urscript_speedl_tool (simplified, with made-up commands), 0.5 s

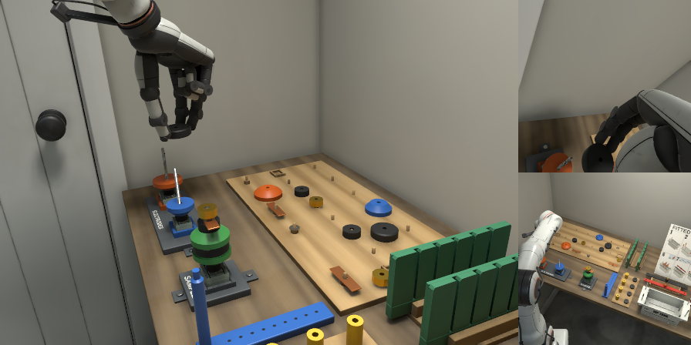R -164 201 748, 1 100 1, 40 -1 92, 46, tips 21 31 177, 34 99 178, 9 99 178, -14 60 80, -31 59 72. Camera 1228, -2 38 93, 100 5 0

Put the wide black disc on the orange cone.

speedl(in_tool([0.010, -0.005, 0.008, 0.00, 0.00, 0.00]), a=5)
rq_move(196)
set_thumb([0.000, 0.000, 0.000])
set_index([0.000, 0.000, 0.000])
set_middle([0.000, 0.000, 0.000])
set_ring([0.000, 0.000, 0.000])
set_little([0.000, 0.000, 0.000])
